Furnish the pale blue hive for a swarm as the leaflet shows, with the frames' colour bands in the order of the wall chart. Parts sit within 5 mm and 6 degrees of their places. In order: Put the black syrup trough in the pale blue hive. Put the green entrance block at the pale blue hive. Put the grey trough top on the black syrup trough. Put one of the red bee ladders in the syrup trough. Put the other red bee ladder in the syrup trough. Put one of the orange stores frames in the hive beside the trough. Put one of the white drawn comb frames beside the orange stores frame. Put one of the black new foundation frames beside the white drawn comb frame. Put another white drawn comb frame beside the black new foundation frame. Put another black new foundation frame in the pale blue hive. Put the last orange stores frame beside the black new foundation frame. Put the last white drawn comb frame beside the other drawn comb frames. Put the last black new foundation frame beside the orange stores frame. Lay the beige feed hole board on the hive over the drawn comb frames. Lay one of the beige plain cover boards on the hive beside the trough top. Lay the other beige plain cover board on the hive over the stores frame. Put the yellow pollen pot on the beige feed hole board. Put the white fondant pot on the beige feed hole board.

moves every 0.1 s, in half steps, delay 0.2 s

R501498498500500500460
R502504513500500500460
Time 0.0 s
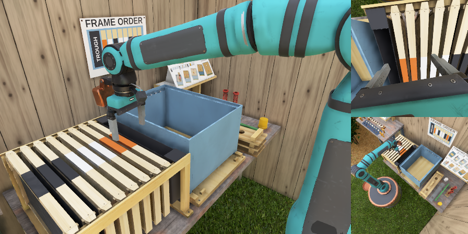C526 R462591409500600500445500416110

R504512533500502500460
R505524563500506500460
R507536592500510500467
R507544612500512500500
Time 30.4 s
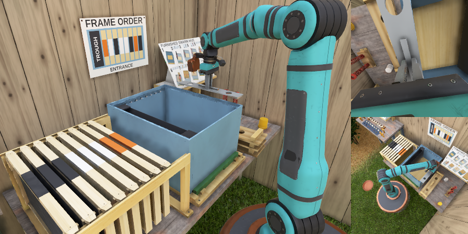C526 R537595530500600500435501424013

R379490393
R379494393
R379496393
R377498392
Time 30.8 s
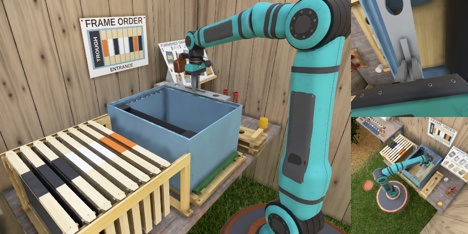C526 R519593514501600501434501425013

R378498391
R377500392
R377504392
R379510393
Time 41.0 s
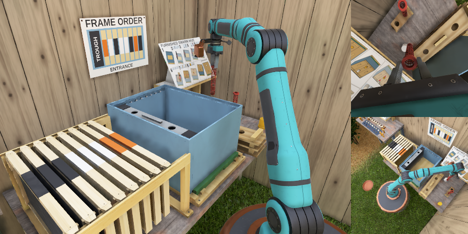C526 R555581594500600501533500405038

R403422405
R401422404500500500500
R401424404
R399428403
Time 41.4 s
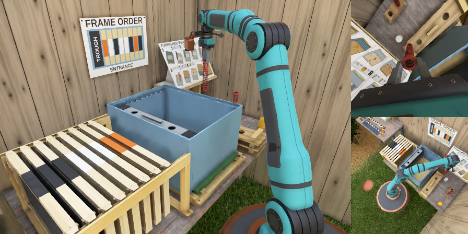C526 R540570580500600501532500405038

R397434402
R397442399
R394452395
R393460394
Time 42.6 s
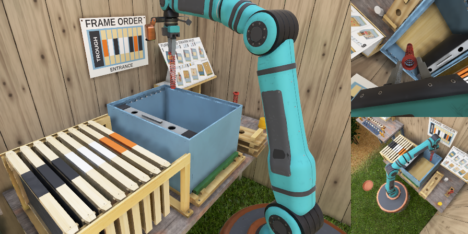C526 R490553533501600501532500405038

R390500390
R388504389
R390508390
R390516390
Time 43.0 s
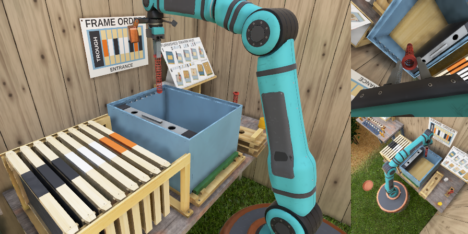C526 R473553517501600501532500405038

R394524395
R410534411
R433542432
R459538458
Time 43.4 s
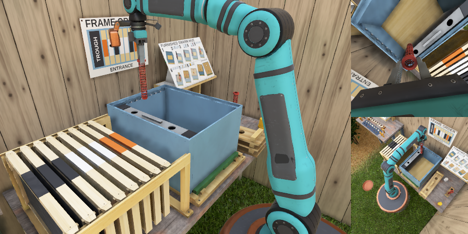C526 R457556500501600501532500405038

R479530476
R492520491
hold
R501504498
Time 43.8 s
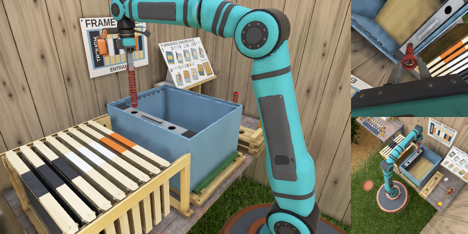C526 R450562493501600501532500405038

hold
hold
hold
R503506499501500503500
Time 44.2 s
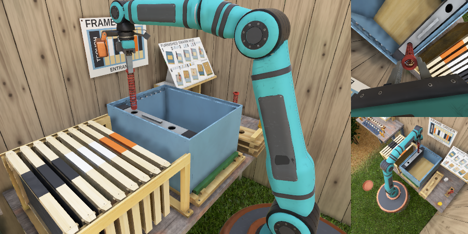C526 R449563493501600500532500405038

R503516499500500504500
R503526499
R501534498500500504500
R500540500
R501550498
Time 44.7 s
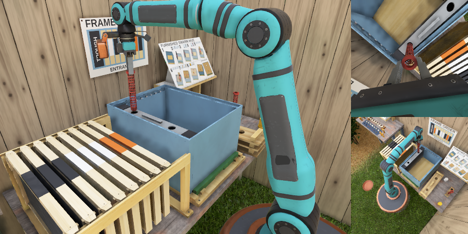C526 R450566493499600500532501405038

R503572499
R501594498
R501616498
R501626498
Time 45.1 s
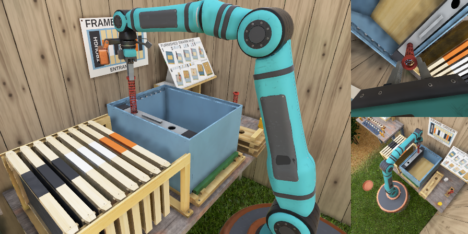C526 R449577493498600500532501405038

R503632499
R503630499
R503616499
R501596498
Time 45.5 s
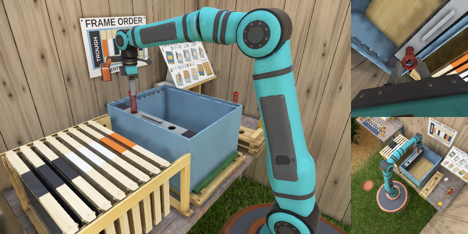C526 R449594493498600500532501405038

R501570498
R501550498
R501530498
R501516498500500500512
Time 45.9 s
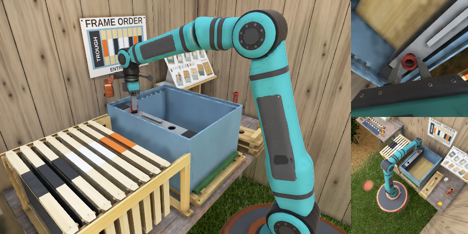C526 R449609493498600500532501405038

hold
hold
hold
hold
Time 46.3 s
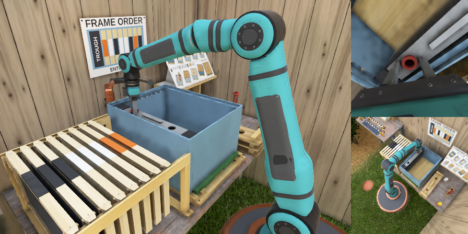C526 R449612493498600500532501405050

hold
R503472499
R508448502
R530430520500502500500
R560430539500502500512
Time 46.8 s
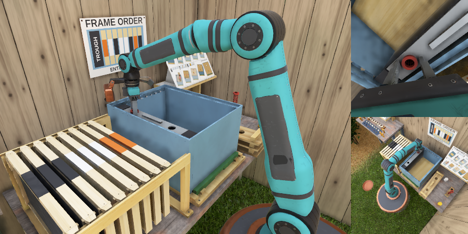C526 R449611493498600500532501405050

R588444564500504500500
R607460578
R618476587501504498500
R624486590501504498500
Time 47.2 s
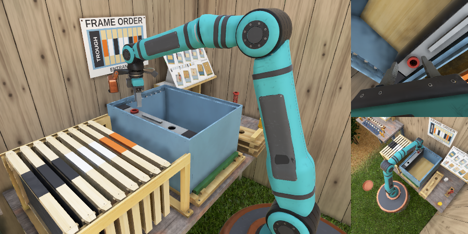C526 R458601500498600500531501405062

R625492591501504498500
R624494593500504500500
R624496593498504499500
R624498593499504497500
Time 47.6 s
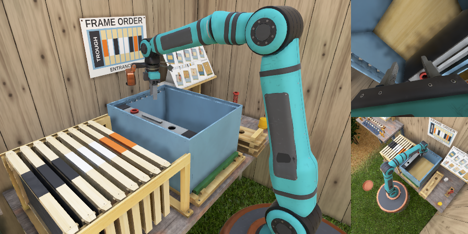C526 R476599514498600500529501404062

R623500592501504498500
R623500592501504498500
R623500592501504498500
R625500591501504498500
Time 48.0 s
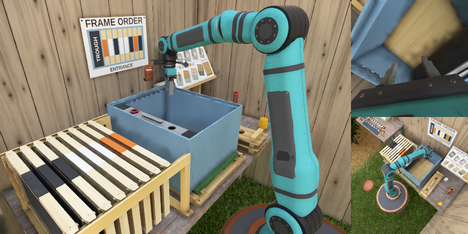C526 R495599528498600499527500404062

R624502590501504498500
R624502590501504498500
R624506590501504498500
R623508592501504498500
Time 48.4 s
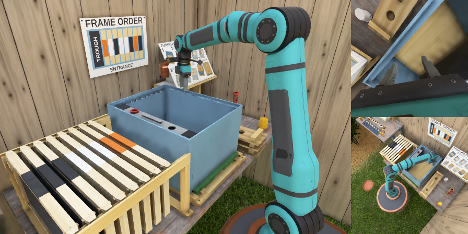C526 R514600543498600499525500403062

R623512592501504498500
R624514590501504498500
R624516590501504498500
R624518590501504498500
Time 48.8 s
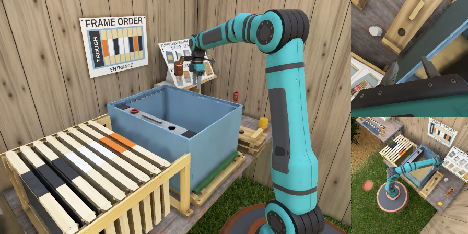C526 R533602557499600499523500403062

R624518590501504498500
R621520591501504498500
R622520589501504498500
R621520591501504498500
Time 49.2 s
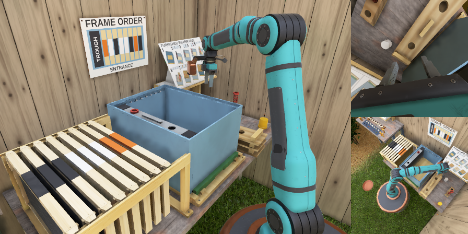C526 R552605571499600499521499402062

R622520589501504498500
R622522589501504498500
R622526589501504498500
R622528589503504499500
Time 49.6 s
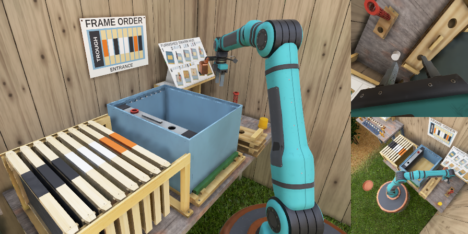C526 R570608586499600499519499402062

R620534588503504499500
R615540585503504499500
R597546572501504498500
R576548556
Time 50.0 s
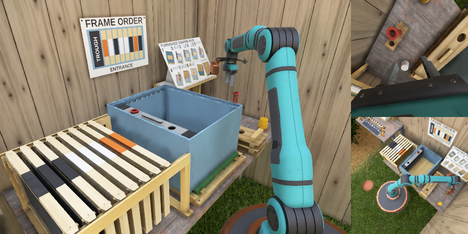C526 R588613600500600500517500401062

R546542533
R526530515
R511518504
R504510500
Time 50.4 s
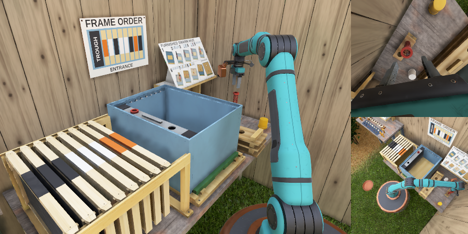C526 R600621609500600500516500401062

hold
hold
hold
hold
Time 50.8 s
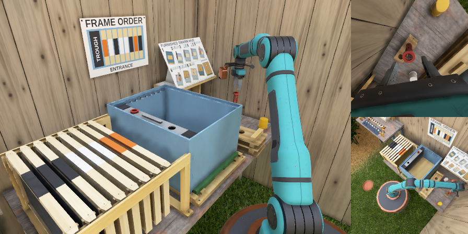C526 R601623609500600500516500401062

R500514500
R499530502
R501542503
R499542502502502501500
R500536500
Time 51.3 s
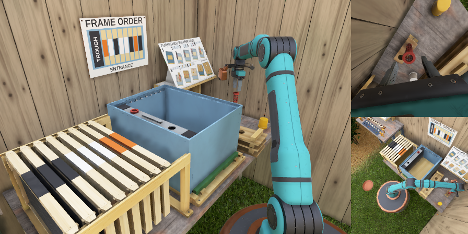C526 R601627610500600500516500401062

R499528497
R501520498500500500500
hold
hold
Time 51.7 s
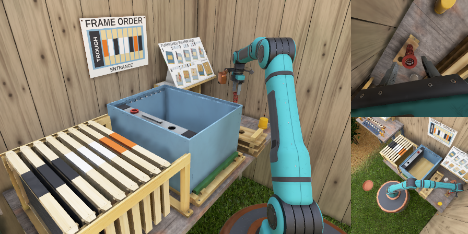C526 R601632610500600500515500401062

R499496497500500500472
R499496497
hold
hold
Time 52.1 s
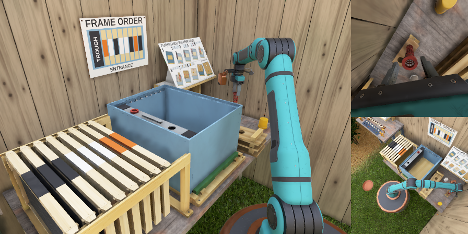C526 R601633610500600500515500401039

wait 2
R501470498
R501438498
R501396498
R498370492
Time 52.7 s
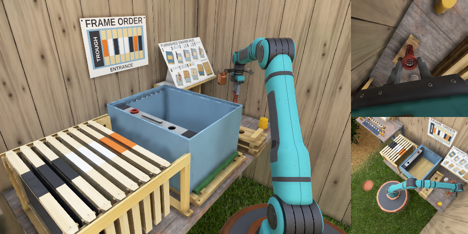C526 R601630610500600500515500401039

R486362476
R471366453500498500500
R453378429500496500500
R441388410500494500500
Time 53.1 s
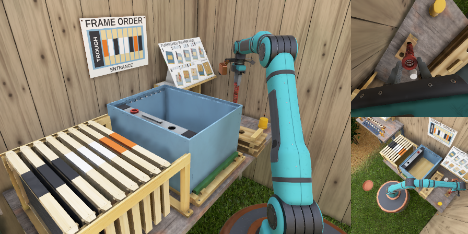C526 R599611608500600500515500401039

R434400398
R431406391500494500500
R429412390499494502500
R428414389499494502500
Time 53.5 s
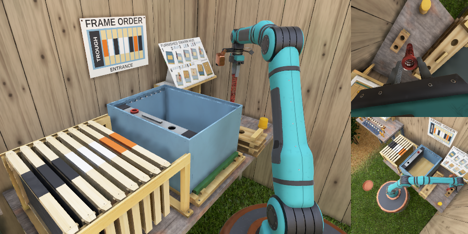C526 R590595594500600501518500402039

R426418388499494502500
R425420385500494500500
R425420385500494500500
R425420385500494500500
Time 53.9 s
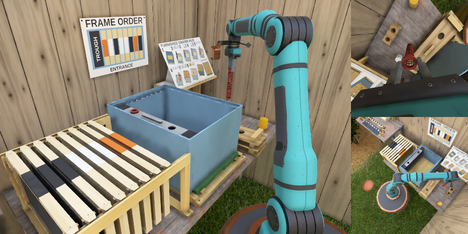C526 R578583577500600500521500402039

R425422385
R426422384499494502500
R425424383500494500500
R425424383500494500500
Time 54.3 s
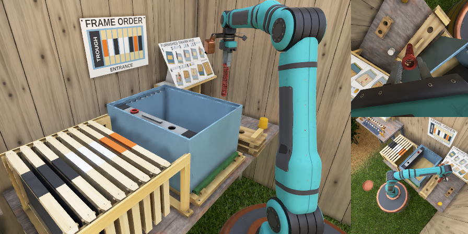C526 R567571560500600501524501403039

R423430382500494500500
R421434381499494502500
R420442378499494502500
R419450377499494502500
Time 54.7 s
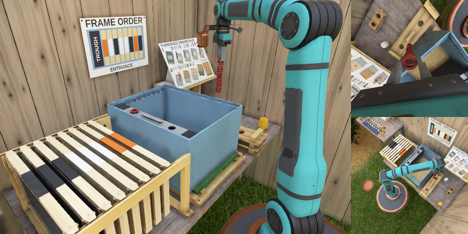C526 R555560542500600501527501404039

R416462373500494500500
R414472372500494500500
R413480371499494502500
R413486371499494502500
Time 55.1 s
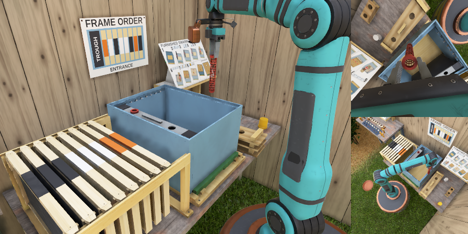C526 R542554523500600501530501405039

R413490371499494502500
R411494370499494502500
R412496368499494502500
R412498368499494502500
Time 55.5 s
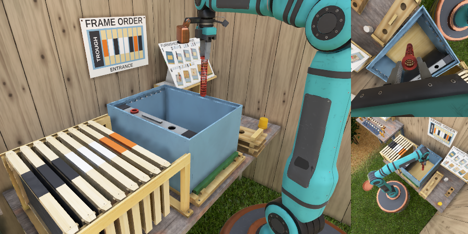C526 R529552503500600501533501406039

R413500371
R413502371499494502500
R413506371
R413508371499494502500
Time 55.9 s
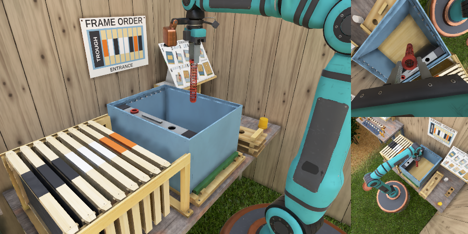C526 R514553481500600501536501407039

R413516371499494502500
R414522377499494502500
R427534395
R445542420497496501500
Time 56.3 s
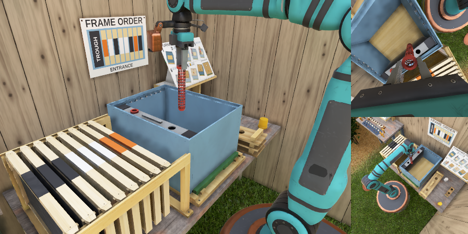C526 R502555464500600501539501408039

R466540450
R483534474
R493520489
R499512495
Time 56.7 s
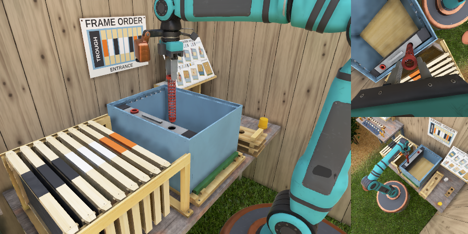C526 R495561454500600500540500409039

hold
hold
hold
hold
